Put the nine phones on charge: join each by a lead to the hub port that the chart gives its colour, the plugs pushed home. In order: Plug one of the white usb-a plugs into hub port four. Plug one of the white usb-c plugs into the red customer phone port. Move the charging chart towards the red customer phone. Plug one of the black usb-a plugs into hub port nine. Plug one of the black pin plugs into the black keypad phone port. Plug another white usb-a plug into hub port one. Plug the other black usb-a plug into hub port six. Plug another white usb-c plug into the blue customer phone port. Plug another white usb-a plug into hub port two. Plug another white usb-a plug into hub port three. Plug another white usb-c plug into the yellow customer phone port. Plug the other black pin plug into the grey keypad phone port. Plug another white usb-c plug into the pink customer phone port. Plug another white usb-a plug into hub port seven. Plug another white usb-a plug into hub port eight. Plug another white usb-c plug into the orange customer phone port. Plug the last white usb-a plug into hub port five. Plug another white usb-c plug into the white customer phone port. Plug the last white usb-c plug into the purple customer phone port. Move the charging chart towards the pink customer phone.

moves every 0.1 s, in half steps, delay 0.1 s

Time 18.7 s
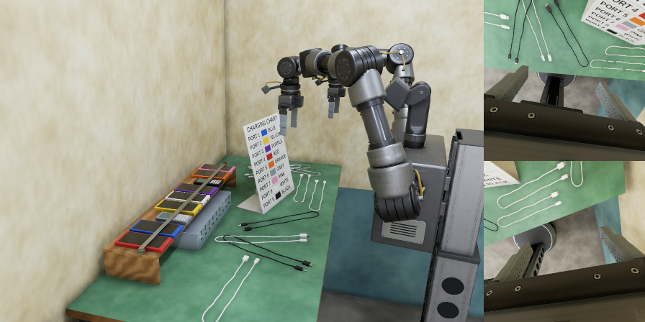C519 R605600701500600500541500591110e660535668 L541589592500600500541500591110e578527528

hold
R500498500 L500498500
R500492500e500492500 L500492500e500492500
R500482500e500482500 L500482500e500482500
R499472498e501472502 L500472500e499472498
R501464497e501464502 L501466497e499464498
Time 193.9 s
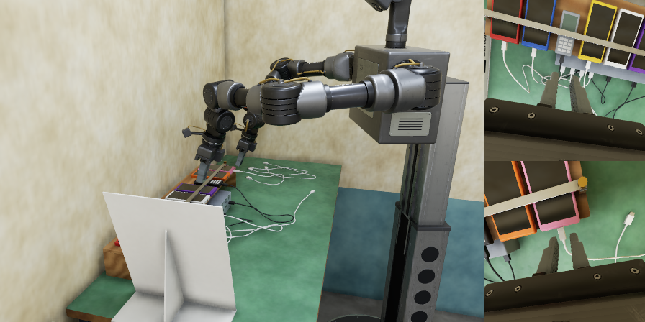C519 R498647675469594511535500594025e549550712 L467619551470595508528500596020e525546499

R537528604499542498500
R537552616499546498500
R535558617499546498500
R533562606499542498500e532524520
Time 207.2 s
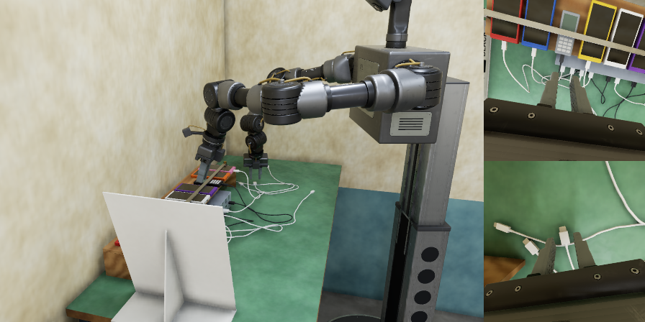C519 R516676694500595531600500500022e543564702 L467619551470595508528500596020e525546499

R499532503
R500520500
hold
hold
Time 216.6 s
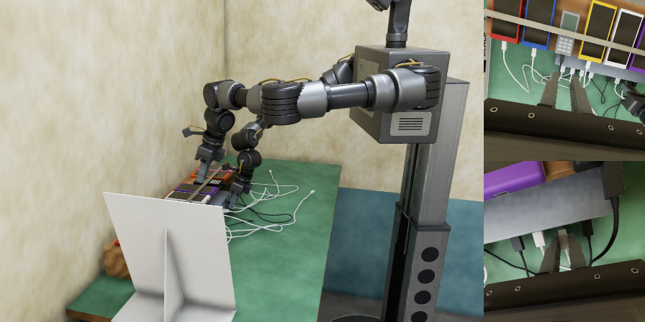C519 R489674616468594510530500596015e535585662 L467619551470595508528500596020e525546499

R486498504
R484498505
R482500504
R478500507
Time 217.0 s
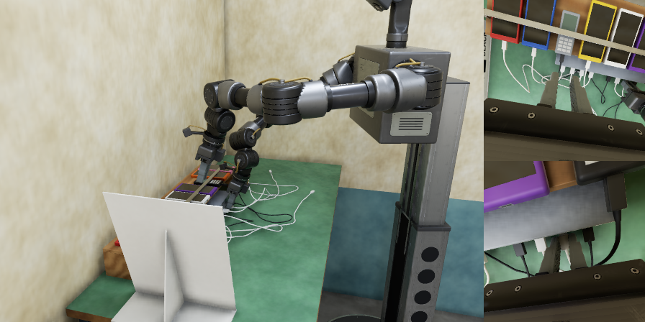C519 R487674617469595510529500596015e535584661 L467619551470595508528501596020e525546499

hold
hold
R497500502
R504500500
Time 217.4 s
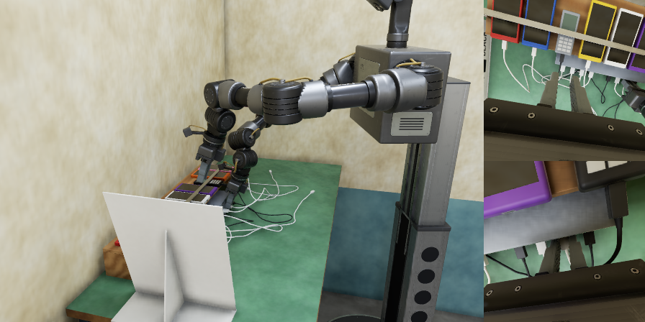C519 R486674617469594510529500596015e535584661 L467619551470595508528500596020e525546499

hold
R506498499
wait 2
R504498500500500500515
R504498500499500498509
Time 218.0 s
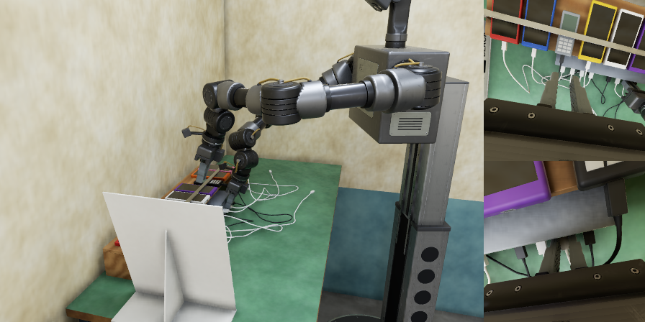C519 R486674617467594510530500596015e535584661 L466619551470595508528500596020e525546499

hold
R504498500500500500500
R502496499e494492499 L500498496501500502540
R503470498501496497500 L496488472503500501500e506484468
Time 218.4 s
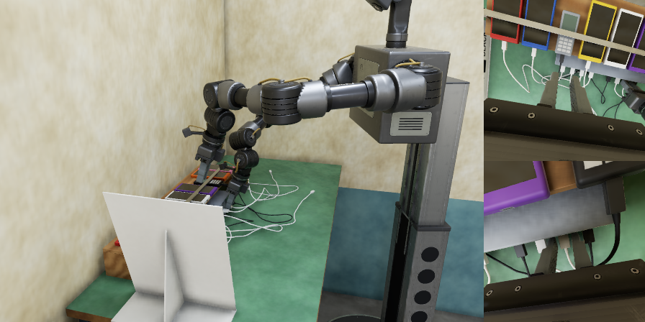C519 R487674617467594510530500596024e535584662 L467619551470595508528500596020e525546499

R507438496499494494500 L493476443506500499500e511476446
R511410495497492492500 L490462412509500499500e520470419
R513400501496492490490 L490456393510498501500
R502414534499492491500 L488452383510498501500
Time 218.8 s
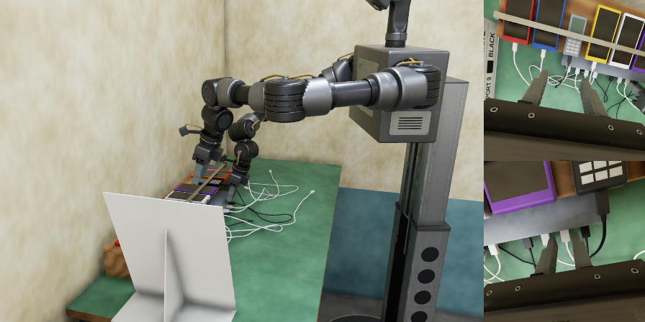C519 R488661616471595507525501597024e531576666 L465614538470595512528496596060e529541484

R486436575500494493500e497438563 L485448385512500500500
R476470609500496496500e509444582 L486452386512500500500
R475490626498498497500 L484450387510500501500
R501504629 L486450386510500501500
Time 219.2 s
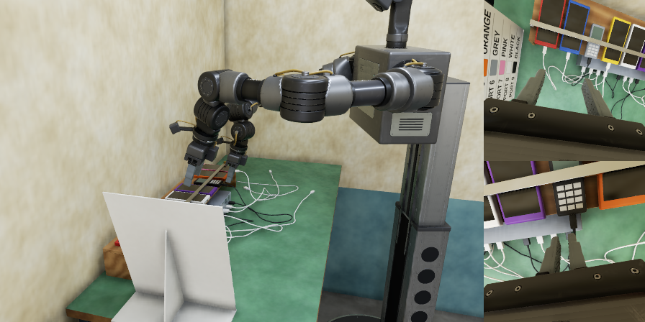C519 R485650632474596506521500598014e533566681 L463604514469593520527489596060e537537468

R531504625499498498500 L486450384511498503500e535464450
R570504605 L488450383511498503500e529456463
R600504584500498500500 L487448381510500501500
R614504566500498500500 L488448383510500501500
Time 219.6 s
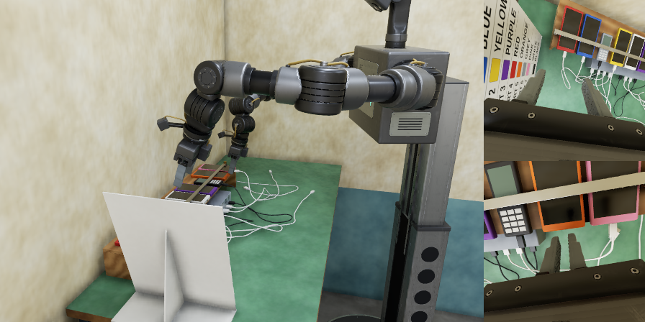C519 R493651656475597505520500598014e545565703 L460593490468591527527482594060e542529461

R610504559501496497500 L487454388510500501500
R583504542 L487462404508498502500e483464537
R555504527 L487468419506498501500e475468546
R538504519 L487470426504498502500e470484554
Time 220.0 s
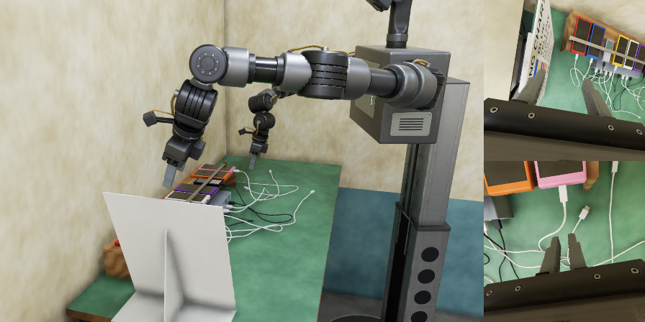C519 R513651667476597504518500598014e557565716 L458584468467588533527475593060e539523467

R522502512 L488470435504500502500e476500541
R509500504 L491474444504500502500
L498486466
R501498497 L499498487502500499500
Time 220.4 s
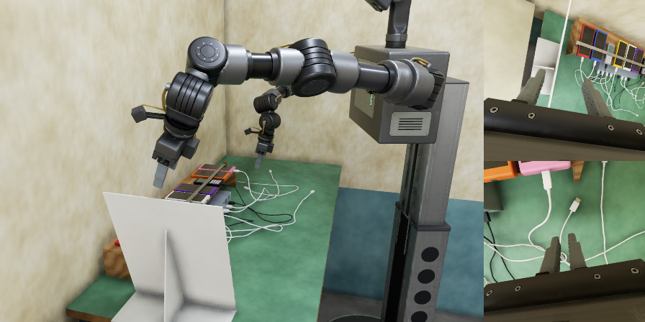C519 R517652669476597504518500598014e559565718 L456578456466587536527473592060e536523472

L499502498
hold
hold
hold
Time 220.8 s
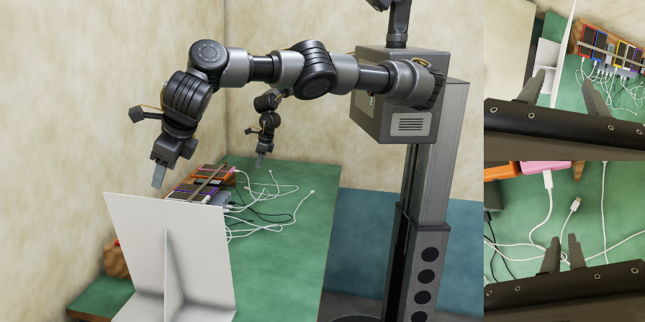C519 R517651669476597504518500598014e559565718 L456578455467587536527472592060e536523472

R497524499501508502505
R493550500500516504500e497526488
R491572501501520506500e497538480
R488578503503524508500
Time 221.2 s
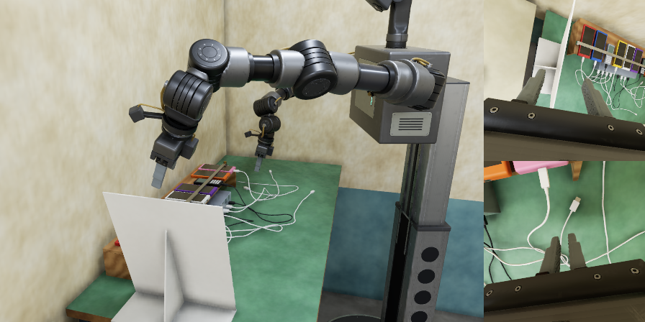C519 R516658669475597506525500597019e558570715 L456578455467587536527472592060e536523472

R489580502503524508497
R491572501501520506500
R493556500500514504500
R494542499
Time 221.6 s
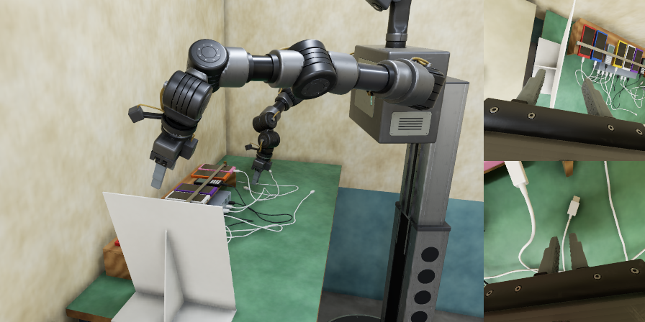C519 R514674669473595512539500592016e558579710 L456578455467587536527472592060e536523472

R496536500501502502500
R497532502
R498520501
hold
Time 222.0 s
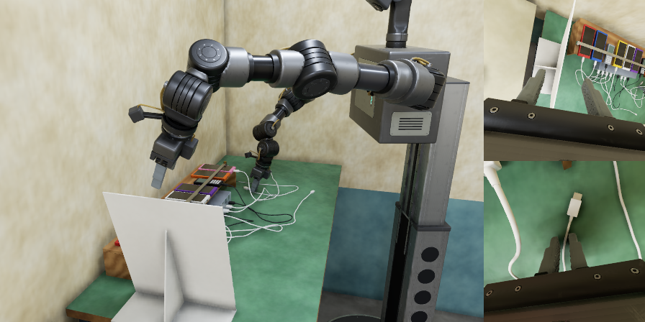C519 R513681669472595513541500591016e559583708 L456578455467587536527472592060e536523472

hold
R500502500500500500484
hold
R501502502
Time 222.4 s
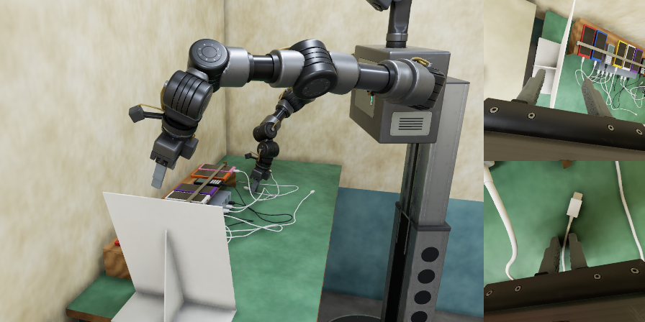C519 R513681669472595513541500591005e559583708 L456578455467587536527472592060e536523472

hold
hold
hold
R507500522e506490513
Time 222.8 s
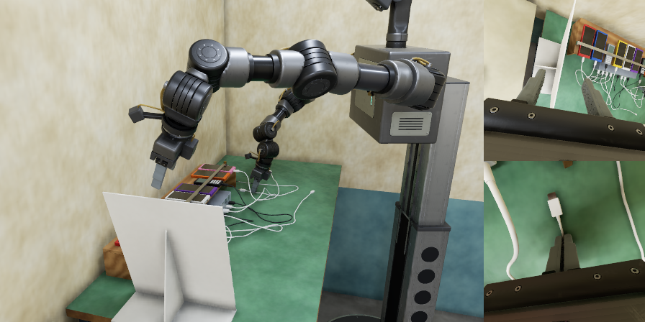C519 R512681669472595513541500591002e559583708 L456578455467587536527472592060e536523472

R513500539e517484527
R515500554e527482535
R517500558
R516498560
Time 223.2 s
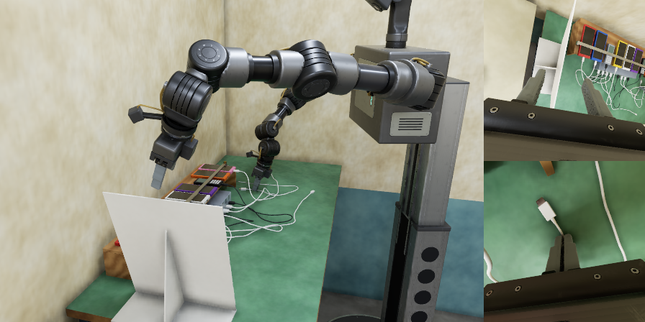C519 R515681678472595513541500591002e563580715 L456578455467587536527472592060e536523472

R516500556
R516500556
R516500556
R514500557
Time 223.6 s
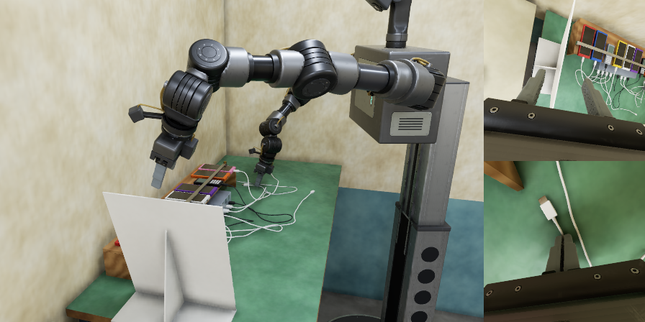C519 R518681690472595513541500591002e570577721 L456578455467587536527472592060e536523472

R515500559
R515500559e526480524
R516500556e525480522
R515500559e524482520
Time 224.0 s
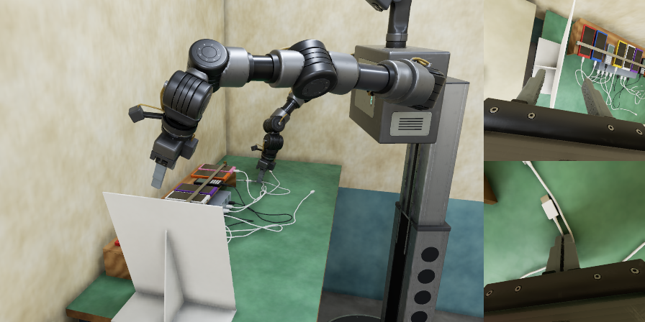C519 R521681702472595513541500591002e576573726 L456578455467587536527472592060e536523472

R516500556
R516500556
R515500550
R509500530
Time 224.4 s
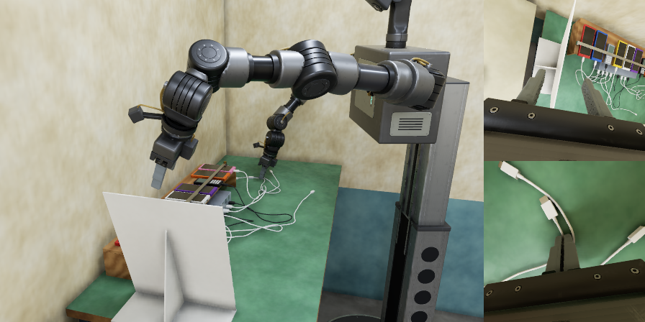C519 R524681713472595513541500591002e581570730 L456578455467587536527472592060e536523472

hold
hold
hold
R500500500
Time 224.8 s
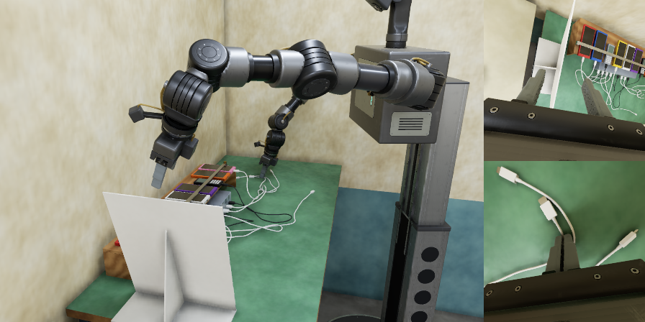C519 R524681714472595513541500591002e582570730 L456578455467587536527472592060e536523472

hold
hold
hold
hold
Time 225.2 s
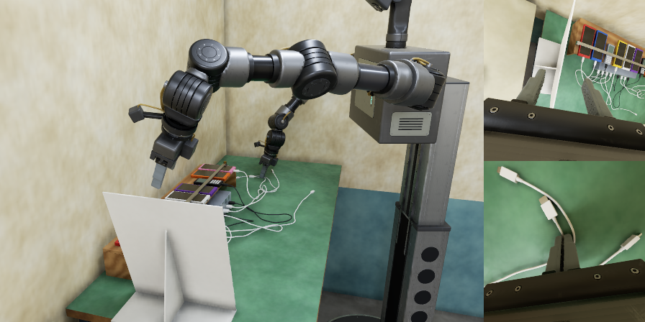C519 R524681714472595513541500591002e582570730 L456578455467587536527472592060e536523472

R502500485500498500500
R504500472500496500500
R506500464500494500500
R508498464500494500500
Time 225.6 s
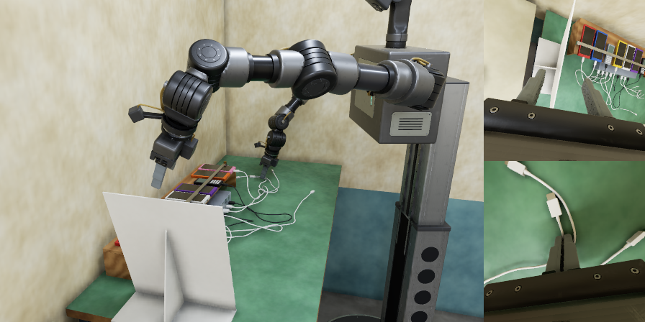C519 R525681710471595512539500592002e581571730 L456578455467587536527472592060e536523472

R508498464500494500500
R506500468500494500514
R503500479500496500510
hold
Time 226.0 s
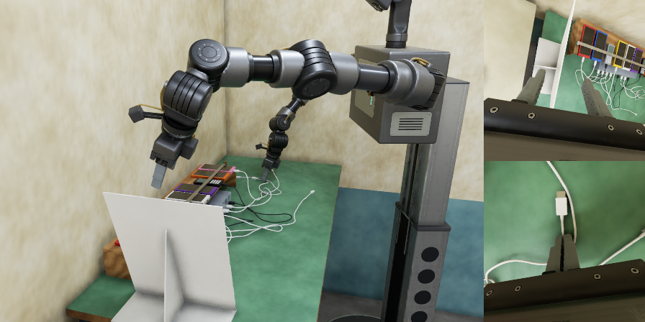C519 R526681704471595511536500593008e581572729 L456578455467587536527472592060e536523472

hold
R500496500
R498474501
R492454503500498500518
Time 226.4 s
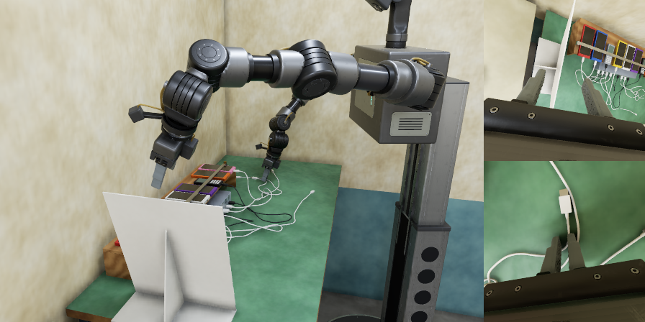C519 R526679704471595511535500593012e581571730 L456578455467587536527472592060e536523472

R469458510500494500500e489474505
R447478514499492498500
R437492516499492498500
R443500514500492500500
